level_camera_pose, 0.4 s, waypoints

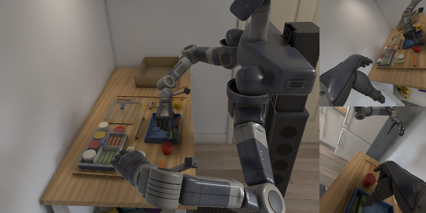R 5 705 912, 6 95 -30, -16 -29 -94, 65, tips 15 -8 124, 15 101 125, 7 43 74, -10 40 66, -22 39 60. L -101 540 507, -21 91 35, 48 41 -78, 96, tips 15 12 123, 21 -106 124, 4 -106 125, -13 -107 122, -28 -104 102. Base. Camera 788, -3 52 85, 100 6 0
R501676478506595470484471406065t500500500i500500500m500500500r500500500l500500500 L475635377479591535548541422096t500500500i500500500m500500500r500500500l500500500 B500500500

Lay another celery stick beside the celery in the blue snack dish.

R502683478506595469484471406064t500501500
